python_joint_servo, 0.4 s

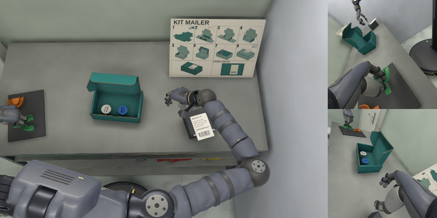R joints 76 66 -89 99 107 -48 -25, 510 -253 140, -14 11 -98, 63 77 0, 45, tips 15 17 125, 24 77 125, 7 77 125, -10 40 66, -21 39 59. L joints -9 78 -7 95 115 -65 -83, 389 431 69, 0 0 -100, -25 97 0, 4, tips 15 -42 123, 23 -61 125, 6 -60 125, -10 -40 59, -21 -40 54. Torso joints 773. Base. Camera 40 -238 1314, 36 2 -93, 9 -100 1
right.servo_j([1.326, 1.155, -1.547, 1.735, 1.867, -0.838, -0.432])
right.gripper.move(0.045)
right.move_thumb(0.015, 0.017, 0.125)
right.move_index(0.024, 0.077, 0.125)
right.move_middle(0.007, 0.077, 0.125)
right.move_ring(-0.010, 0.040, 0.066)
right.move_little(-0.021, 0.039, 0.059)
left.servo_j([-0.161, 1.363, -0.126, 1.650, 2.000, -1.140, -1.445])
left.gripper.move(0.004)
left.move_thumb(0.015, -0.042, 0.123)
left.move_index(0.023, -0.061, 0.125)
left.move_middle(0.006, -0.060, 0.125)
left.move_ring(-0.010, -0.040, 0.059)
left.move_little(-0.021, -0.040, 0.054)
torso.move(0.773)
base.move(0.000, 0.000, 0.000)

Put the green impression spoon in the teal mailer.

right.servo_j([1.325, 1.154, -1.547, 1.734, 1.866, -0.836, -0.432])
right.move_middle(0.006, 0.077, 0.125)
right.move_little(-0.021, 0.039, 0.060)
left.servo_j([-0.111, 1.396, -0.184, 1.922, 1.852, -0.847, -0.929])
left.gripper.move(0.000)
left.move_thumb(0.016, -0.050, 0.120)
left.move_index(0.023, -0.058, 0.124)
left.move_middle(0.006, -0.056, 0.123)
left.move_ring(-0.011, -0.042, 0.057)
left.move_little(-0.022, -0.042, 0.051)
torso.move(0.774)
